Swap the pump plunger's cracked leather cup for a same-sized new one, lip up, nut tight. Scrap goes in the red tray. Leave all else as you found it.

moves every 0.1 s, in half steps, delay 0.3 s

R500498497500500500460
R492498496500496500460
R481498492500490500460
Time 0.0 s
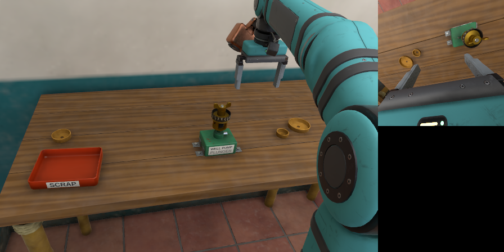C535 R553594437500600500402500482110

R457498486500480500472
R438496478500468500500
R422498473500460500500
R415498471500456500500
R412500471500456500500
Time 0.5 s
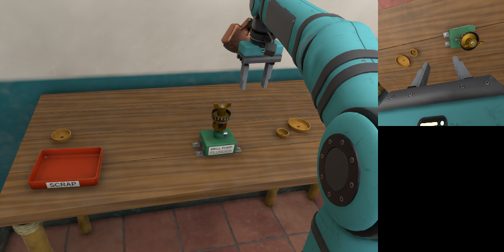C535 R549594435500600500403500475057

R412502471501454502500
R413506472500454503500
R416512473500456503500
R430516477498462501500
R449520482500470500500
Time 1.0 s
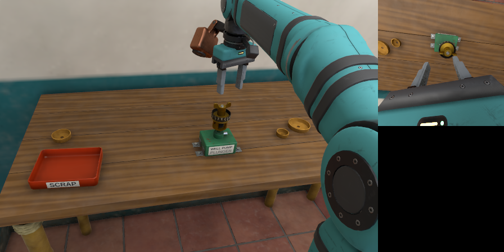C535 R530594430500600500417500445057

R473516489500480500500
R488510494
R497502497
hold
hold
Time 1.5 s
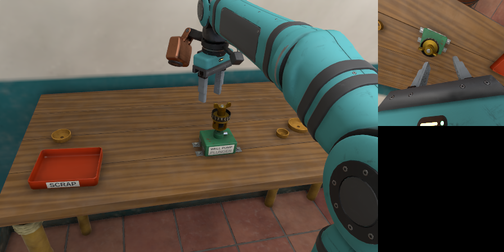C535 R518598426500600500433500426057

hold
hold
R500496497
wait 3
R500506497
R500516497
R500528497
R502534499
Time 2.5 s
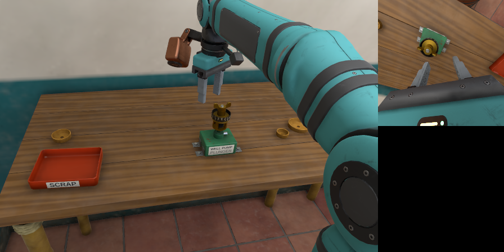C535 R518598426500600500433500426057

R502532499
R500528497
R494516489
R488506482
R487498474
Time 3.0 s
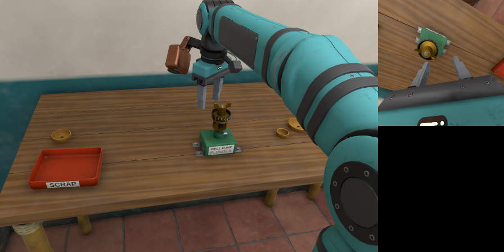C535 R518604426500600500433500426057

R492498468
R501498460
R515498452
R537496450
R560496457
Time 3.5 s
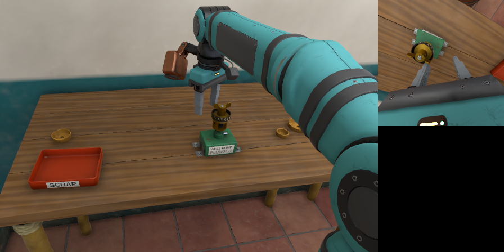C535 R516606422500600500433500426057

R571496486
R568498517
R540498553
R508500571
R469498566
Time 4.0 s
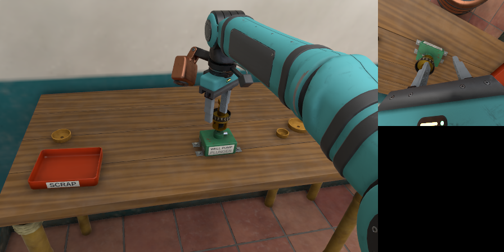C535 R524606414500600500433500426056

R442498552
R426496516
R429498483
R456496446
R490496428
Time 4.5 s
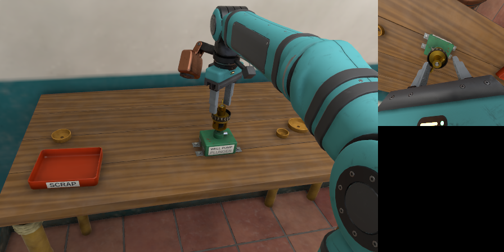C535 R525606426500600499433500426056

R529496428
R559496442
R574496476
R573496510
R546498548
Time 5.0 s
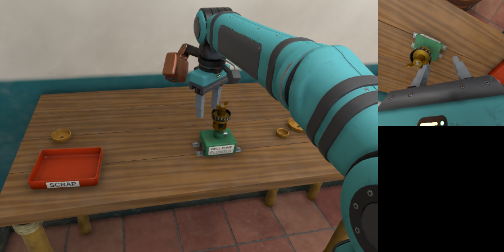C535 R517606417500600500433500426057

R514500568
R476500569
R446498557
R428498522
R427498490
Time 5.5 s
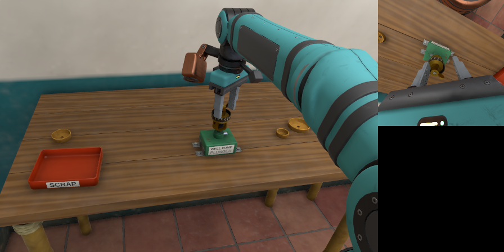C535 R529605420500600500433500426056

R453496451
R482494430
R522494426
R552496437
R573498469
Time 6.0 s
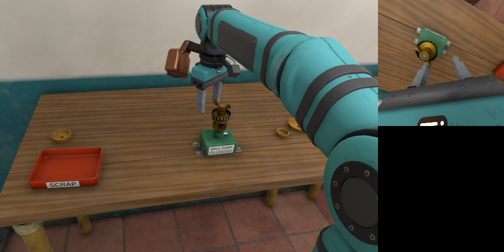C535 R517606424501600500433500426057

R574498502
R551498541
R522498565
R483498571
R451498560
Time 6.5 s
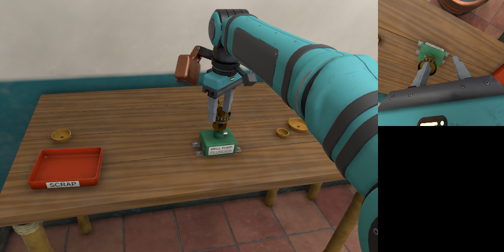C535 R526605414500600500433500426056

R431498530
R427498495
R448496458
R474496433
R515496426
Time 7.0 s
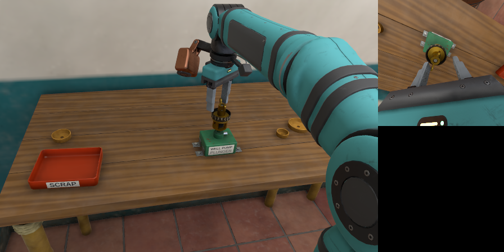C535 R522605427500600499433500426057

R547496434
R569496462
R576496495
R558498533
R529500561
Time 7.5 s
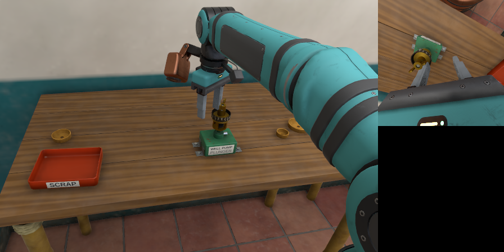C535 R519605416500600500433500426057

R490500570
R458498562
R442498537
R442496511
R457496491
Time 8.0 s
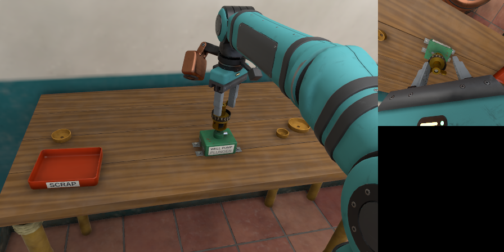C535 R528605422500600500433500426056

R474496487
R506500498
R533500512
R554502510
R558502499
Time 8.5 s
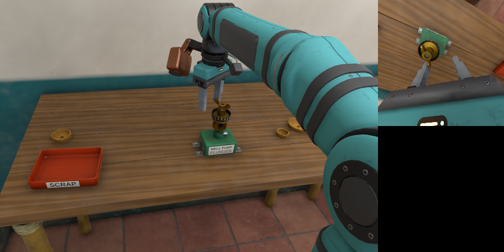C535 R518605426500600500433500426057

R544502490
hold
hold
hold
hold
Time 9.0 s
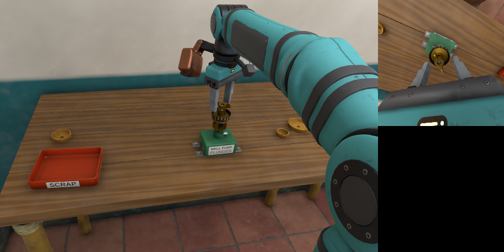C535 R527606427500600500433500426057

R500496497500500500460
hold
hold
hold
hold
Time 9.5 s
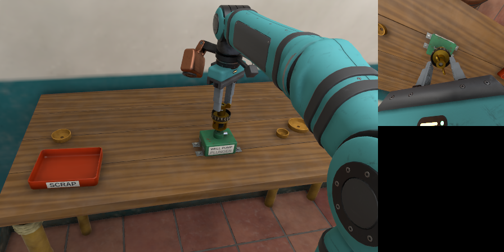C535 R528606427500600500433500426031

R500498497500500500495
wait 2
R500498497500456500500
R500498497500410500500
R500498497500374500500
R500498497500366500500
R500496497500364500500
R500496497498364501500
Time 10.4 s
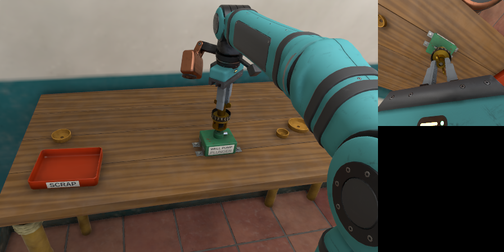C535 R528605427500600500450500413021

R499494496498364501500
R500496497499372498500
R500496497499410498500
R499496496499454498500
hold
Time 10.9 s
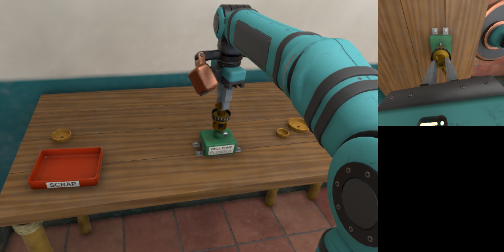C535 R528605427500600500547500412021

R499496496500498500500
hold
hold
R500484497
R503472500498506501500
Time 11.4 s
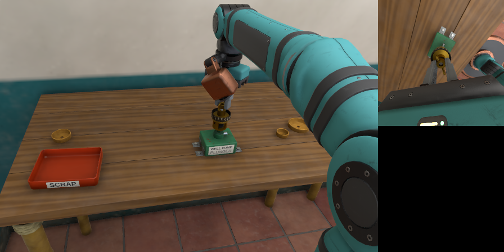C535 R528605427500600500578500438021

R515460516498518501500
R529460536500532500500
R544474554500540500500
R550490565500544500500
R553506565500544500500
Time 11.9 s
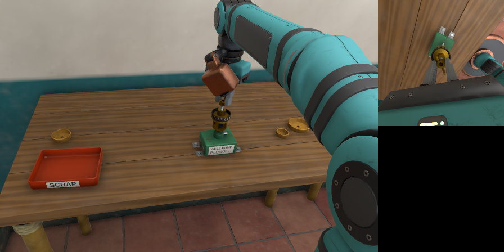C535 R529601427500600500576500435021

R552518564502546499500
R549532561502546499500
R545544556502546499500
R539556548500544500500
R533566540500544500500
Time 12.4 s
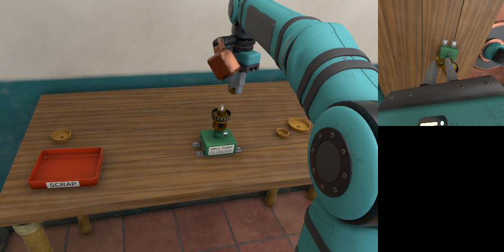C535 R539600441500600499552500415021

R526572533502544499500
R521578526502544499500
R515580519502544499500
R513582513500544500500
R509584508500544500500
